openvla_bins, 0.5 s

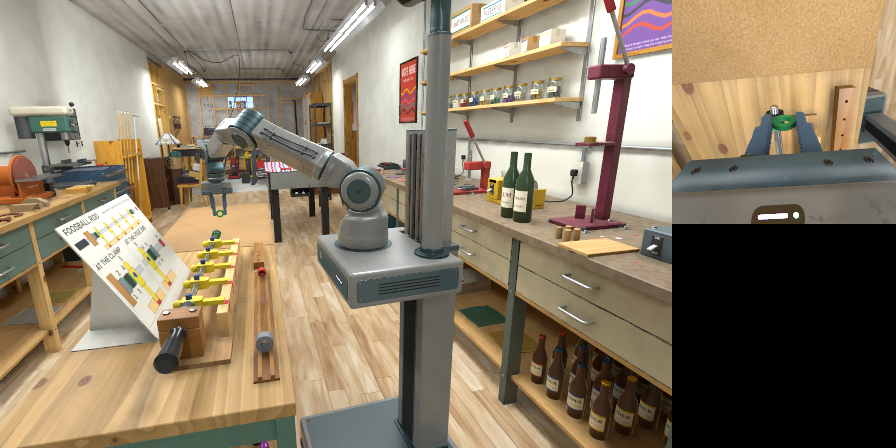R -450 -46 1466, 3 97 25, 98 -8 19, 29. Base. Camera 457, -3 -97 -25

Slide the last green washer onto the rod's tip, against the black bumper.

115 179 144 128 128 128 44 128 128 128
